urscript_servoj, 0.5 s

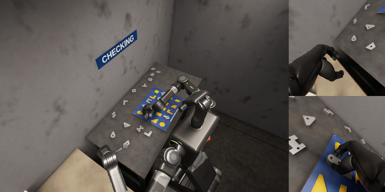R joints 80 33 -98 120 37 -78 87, 424 -56 894, 0 0 -100, 99 14 0, 20, tips 15 28 124, 24 63 125, 7 64 125, -10 43 56, -22 42 51. L joints 115 105 -95 126 88 -72 13, 332 420 1067, 0 0 -100, -98 18 0, 44, tips 15 -17 124, 24 -76 125, 7 -76 125, -10 -40 66, -21 -39 59. Torso joints 312. Base. Camera -86 518 2050, 44 -48 -76, -75 -66 -3
servoj([1.3944, 0.5812, -1.7052, 2.0978, 0.6483, -1.3669, 1.5113]) # right
rq_move(201) # right
set_thumb([0.015, 0.028, 0.124]) # right
set_index([0.024, 0.063, 0.125]) # right
set_middle([0.007, 0.064, 0.125]) # right
set_ring([-0.010, 0.043, 0.056]) # right
set_little([-0.022, 0.042, 0.051]) # right
servoj([2.0129, 1.8257, -1.6494, 2.2061, 1.5426, -1.2616, 0.2230]) # left
rq_move(139) # left
set_thumb([0.015, -0.017, 0.124]) # left
set_index([0.024, -0.076, 0.125]) # left
set_middle([0.007, -0.076, 0.125]) # left
set_ring([-0.010, -0.040, 0.066]) # left
set_little([-0.021, -0.039, 0.059]) # left
set_torso([0.312])
set_base([0.000, 0.000, 0.0000])

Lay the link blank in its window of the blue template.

servoj([1.3757, 0.5837, -1.7139, 2.0857, 0.6246, -1.3507, 1.5106]) # right
rq_move(241) # right
set_thumb([0.018, 0.053, 0.115]) # right
set_index([0.022, 0.052, 0.121]) # right
set_middle([0.006, 0.052, 0.120]) # right
set_little([-0.021, 0.042, 0.051]) # right
servoj([2.0127, 1.8264, -1.6500, 2.2050, 1.5432, -1.2607, 0.2210]) # left
rq_move(140) # left
set_base([0.000, 0.000, 0.0001])
